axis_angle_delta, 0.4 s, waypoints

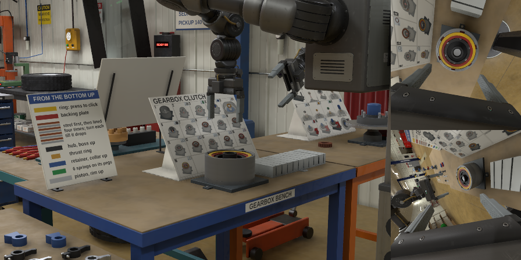R 437 -110 1107, 0 87 -50, 0 -50 -87, 110. L 439 152 1040, 0 0 -100, -100 0 0, 110. Camera -720 1420 1268, 71 -69 -16, -70 -71 0

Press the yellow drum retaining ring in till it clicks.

done
